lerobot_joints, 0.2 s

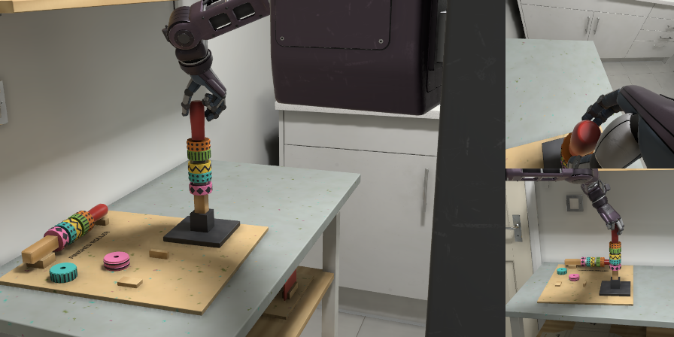R joints 87 51 -109 70 65 -76 155, 569 -424 280, 44 3 -90, -45 -86 -25, 40, tips 12 13 105, 20 65 105, 5 66 105, -9 36 49, -18 35 44. Torso joints 882. Base. Camera -188 607 541, 50 -82 -29, -86 -51 -2
{"j1.pos": 86.6, "j2.pos": 51.4, "j3.pos": -108.7, "j4.pos": 70.0, "j5.pos": 65.1, "j6.pos": -76.2, "j7.pos": 154.9, "grip.pos": 49, "thumb_x.pos": 11.6, "thumb_y.pos": 12.9, "thumb_z.pos": 104.5, "index_x.pos": 20.3, "index_y.pos": 64.7, "index_z.pos": 105.2, "middle_x.pos": 5.2, "middle_y.pos": 66.1, "middle_z.pos": 105.3, "ring_x.pos": -8.7, "ring_y.pos": 35.9, "ring_z.pos": 48.6, "little_x.pos": -18.5, "little_y.pos": 34.7, "little_z.pos": 44.0, "t1.pos": 881.5, "forward.pos": 0.0, "left.pos": 0.0, "turn_left.pos": 0.0}

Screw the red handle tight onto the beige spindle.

{"j1.pos": 86.6, "j2.pos": 51.4, "j3.pos": -108.7, "j4.pos": 70.1, "j5.pos": 65.2, "j6.pos": -76.2, "j7.pos": 154.9, "grip.pos": 50, "thumb_x.pos": 12.0, "thumb_y.pos": 12.2, "thumb_z.pos": 104.5, "index_x.pos": 20.3, "index_y.pos": 65.5, "index_z.pos": 105.2, "middle_x.pos": 5.2, "middle_y.pos": 65.9, "middle_z.pos": 104.7, "ring_x.pos": -7.7, "ring_y.pos": 32.9, "ring_z.pos": 52.6, "little_x.pos": -18.4, "little_y.pos": 33.7, "little_z.pos": 47.0, "t1.pos": 881.5, "forward.pos": 0.0, "left.pos": -0.2, "turn_left.pos": 0.0}
